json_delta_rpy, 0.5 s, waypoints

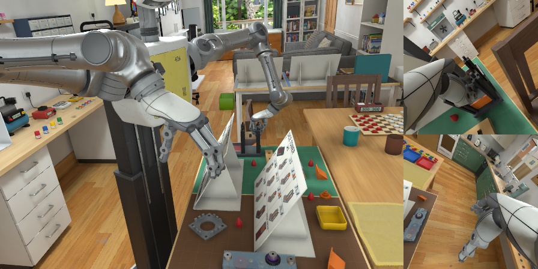R 496 -401 490, 0 0 -100, 100 8 0, 104, tips 9 -10 133, 25 112 135, 6 113 135, -11 113 131. L 219 538 113, -8 -3 -100, 92 38 -9, 0, tips 17 -41 134, 26 -57 135, 6 -57 136, -11 -46 60. Base. Camera 817 -799 769, -54 74 -40, 83 55 -8

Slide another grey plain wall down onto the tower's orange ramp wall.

{"right": {"position": {"x": -0.2, "y": -0.4, "z": -0.1}, "rotation": {"roll": 0.1, "pitch": 0.0, "yaw": 0.0}, "thumb": {"thumb_x": 0.0, "thumb_y": 0.1, "thumb_z": 0.0}, "middle": {"middle_x": 0.1, "middle_y": 0.0, "middle_z": 0.0}}, "left": {"position": {"x": -0.4, "y": -0.2, "z": -6.7}, "rotation": {"roll": 0.1, "pitch": -0.2, "yaw": 0.0}, "thumb": {"thumb_x": 0.0, "thumb_y": 1.0, "thumb_z": 0.0}, "index": {"index_x": 0.0, "index_y": -1.0, "index_z": 0.0}, "middle": {"middle_x": -0.2, "middle_y": -0.4, "middle_z": -0.1}, "ring": {"ring_x": 0.0, "ring_y": 0.1, "ring_z": 0.3}}}
